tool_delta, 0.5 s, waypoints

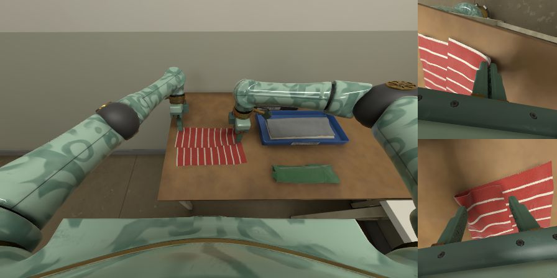R 120 492 340, 2 100 -1, 1 -1 -100, 66. L -132 524 390, 0 90 -44, -1 44 90, 2. Base. Head 0 58. Camera 546, 0 85 53, 100 0 0

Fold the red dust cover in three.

R500458501501500500485 L500500500500500500501 B500500500 E500500
